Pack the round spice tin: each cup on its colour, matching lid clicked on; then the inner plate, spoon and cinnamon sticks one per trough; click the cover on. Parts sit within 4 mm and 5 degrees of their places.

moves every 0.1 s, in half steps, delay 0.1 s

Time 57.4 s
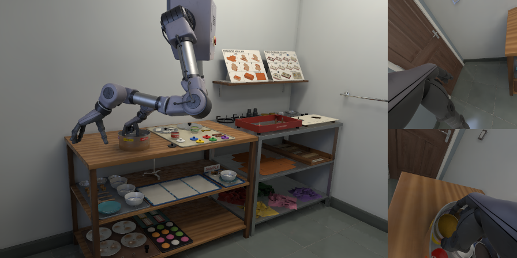C514 R407626709498599490400499510035t515512624i523578626m505545563r488542556l472540551e505554689 L397584558500600500599500485096t515512623i526395624m505394625r484394622l460398603e501542538

R499524502t500499500i500501500
hold
R500502500t500499500i500501500
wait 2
Rt500498500i500502500
R500498500
Ri500502500m500500501
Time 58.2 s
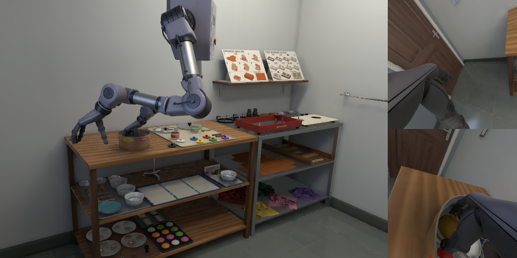C514 R407631709498599490400499510039t515509624i524581626m505545563r488542556l472540551e503554689 L397584558500600500599500485096t515512623i526395624m505394625r484394622l460398603e501542538

R500496500t500501500m500499505r500498505l500499504
R501480498i500501500m500500506r500497506l501498505
R501458498m500500506r500499507l500498506
R500434500m500500506r500500505l500499505
R499418502m500499505r500500504
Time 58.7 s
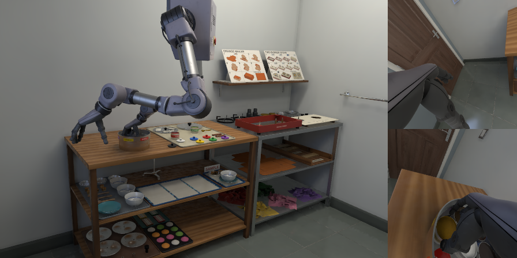C514 R407626709498599490400499510040t515509624i524583626m505544569r489540562l473538556e505554688 L397584558500600500599500485096t515512623i526395624m505394625r484394622l460398603e501542538

R499414502
R502418501500500500500
R500432500
R500452500
R500474500
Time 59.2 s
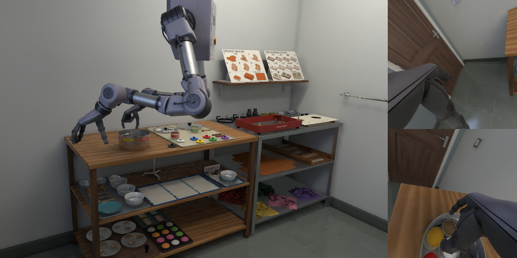C514 R407605709498600490401499510039t515509624i524583626m505543574r489540566l473537559e509553689 L397584558500600500599500485096t515512623i526395624m505394625r484394622l460398603e501542538

hold
hold
hold
hold
B497495504
B491486511
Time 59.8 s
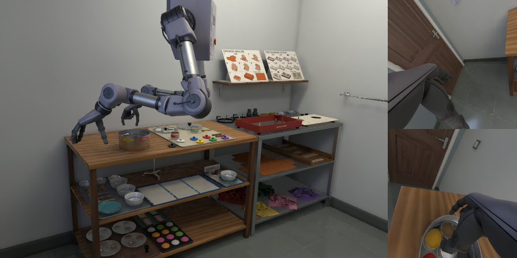C514 R407601709498599490400499510039t515509624i524583626m505543574r489540566l473537559e509553689 L397584558500600500599500485096t515512623i526395624m505394625r484394622l460398603e501542538

B485475519
B479466526
B475459532
B471452538
B469448541
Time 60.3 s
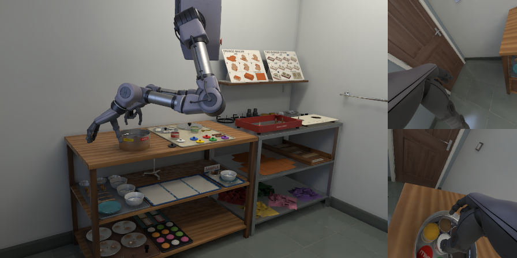C514 R412602714499599490400499502039t515509624i524583626m505543574r489540566l473537559e515553703 L414584563500600500600500493096t515512623i526395624m505394625r484394622l460398603e519542551

B467444543
B466443544
B467445543
B469448541
B472452538
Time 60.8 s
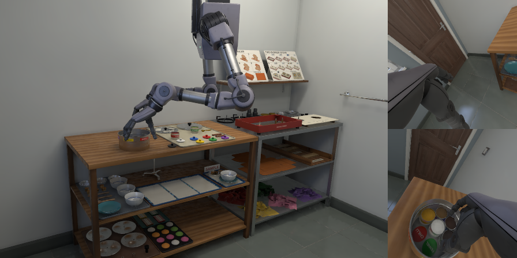C514 R420602727500600490401499486039t515509624i524583626m505543574r489540566l473537559e524553732 L447584579500600500600500509096t515512623i526395624m505394625r484394622l460398603e552542583

B476459532
B480466526
B485476519
B491486512
hold
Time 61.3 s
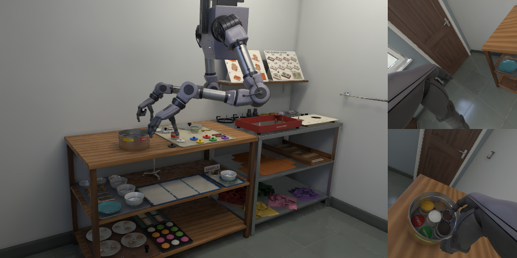C514 R425602738502600490403499475039t515509624i524583626m505543574r489540566l473537559e528553754 L468585593500600500598500520096t515512623i526395624m505394625r484394622l460398603e572542609

hold
hold
hold
R500500500
hold
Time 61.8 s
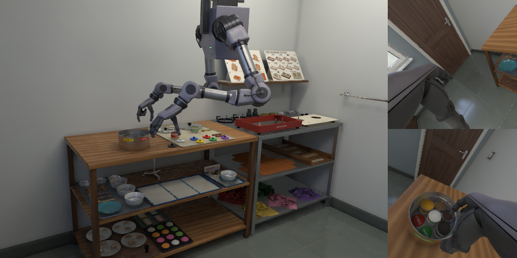C514 R425601738502599490403499474039t515509624i524583626m505543574r489540566l473537559e528553755 L469584593500600500598500521096t515512623i526395624m505394625r484394622l460398603e573542610

hold
R516506512500494500500t500499500i500502500
R534514526500486500500t500496500i500505500
R553522544500478500500
R565526551500472500500
R572528555500470500500
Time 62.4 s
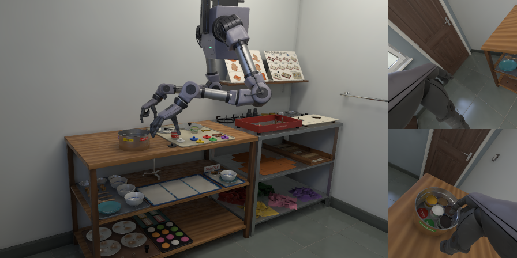C514 R431604743502600490406499465044t515506624i524587626m505543574r489540566l473537559e532551765 L469584593500600500598500521096t515512623i526395624m505394625r484394622l460398603e573542610

R576530557500468500500
R575530559498468499500
R573530558498470499500
R573530558500468500500
R573532558500468500500
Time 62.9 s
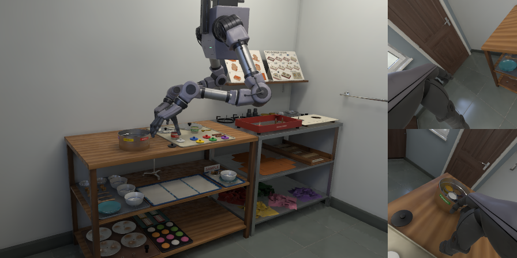C514 R451612758505600492420499439046t515505624i524588626m505543574r489540566l473537559e542537792 L469584593500600500598500521096t515512623i526395624m505394625r484394622l460398603e573542610

R565538551499470497500
R556544543499472497500
R540544530500478500500
R528538520500484500500
R514522508
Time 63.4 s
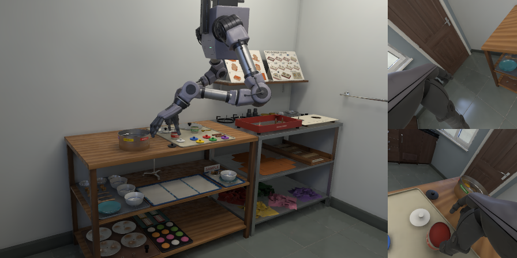C514 R468623771507600494439499421046t515505624i524588626m505543574r489540566l473537559e541527806 L469584593500600500598500521096t515512623i526395624m505394625r484394622l460398603e573542610

hold
hold
hold
R500512500500498500500
R500524500t501501500i500499500
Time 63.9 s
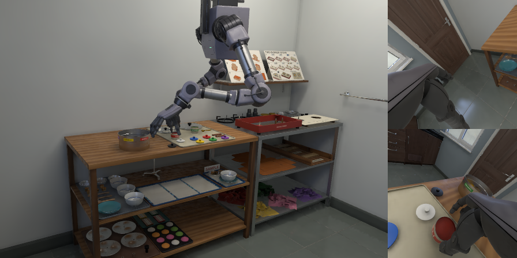C514 R469626772508599494442499419046t515505624i524588626m505543574r489540566l473537559e541528805 L469584593500600500598500521096t515512623i526395624m505394625r484394622l460398603e573542610

R500526500t501505500i500495500
R498520499t500508500i499492500
R500512500t500510500i499490500
Rt500502500i500497500
Rt501506500i500494500m500500498r500500498l500500499
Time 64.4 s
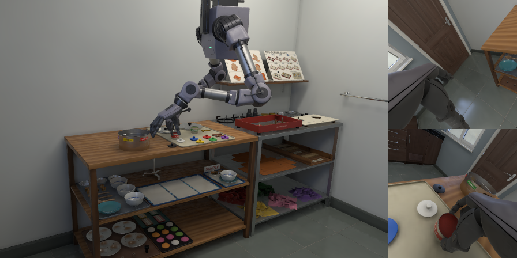C514 R469631772508599494443499418036t515511624i524581626m505543574r489540566l473537559e540532801 L469584593500600500598500521096t515512623i526395624m505394625r484394622l460398603e573542610

Rt501511499i499488498m500500497r500500497l500500497
R500496500t501513499i499487498m500500497r500500497
R499476502t501515498i499485497m500500497r500500497l500500498
R498452499t501516498i499486498m500500497r500500497l500500498
R490428490i499486498m500500497r500500497l500500498
R478416474t502515498m500500497r500501497l500500498
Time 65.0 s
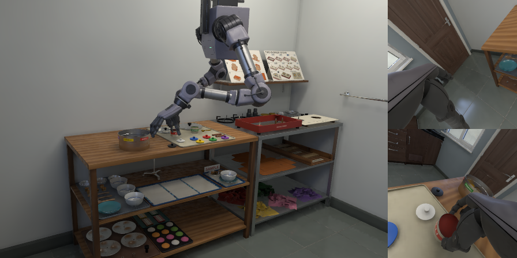C514 R469624772508600494443500418034t514513624i523579625m505543569r489540561l473537555e541528805 L469584593500600500598500521096t515512623i526395624m505394625r484394622l460398603e573542610

R457428450
R442454432t503515498m500500497r500501498l500501498
R433470420
R431478419m500501498r500501498l500501498
R430482416
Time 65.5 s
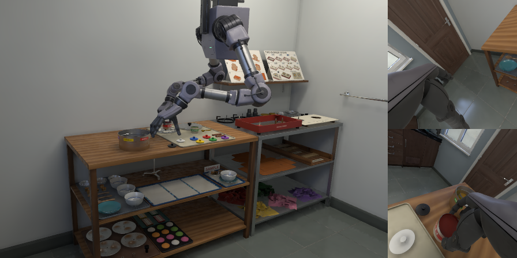C514 R455609756508599494442499418034t514513624i523579625m505543564r488541557l473538552e539533801 L469584593500600500598500521096t515512623i526395624m505394625r484394622l460398603e573542610

R428482416
R430482416m500501499r500501499l500501499
R431482419
R433480420
R433482420
